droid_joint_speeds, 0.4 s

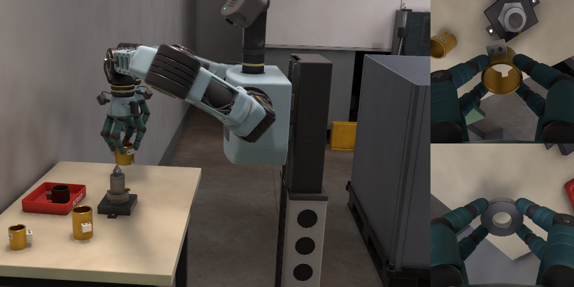R joints 102 40 -85 112 -77 98 -154, 408 -112 1033, 0 0 -100, 68 73 0, 29, tips 19 -23 131, 19 23 130, -19 25 130, -19 -25 130. L joints 129 43 -111 116 118 -85 119, 391 137 1047, -1 1 -100, -61 -79 0, 25, tips 20 19 129, 19 -22 130, -19 -23 131, -19 22 131. Torso joints 666. Base. Camera 178 1471 1450, -2 -96 -28, -100 1 3

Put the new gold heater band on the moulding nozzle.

[0.00, 0.00, 0.00, 0.00, 0.00, 0.00, 0.00, 0.87, 0.000, 0.000, 0.000, 0.000, 0.000, 0.000, 0.000, 0.000, 0.000, 0.000, 0.000, 0.000, -0.09, -0.36, -0.04, -0.27, 0.01, 0.13, 0.63, 0.91, -0.001, 0.003, 0.003, 0.003, 0.000, 0.000, 0.003, 0.001, -0.001, 0.003, 0.001, -0.002, 0.000, 0.000, 0.000, 0.000]
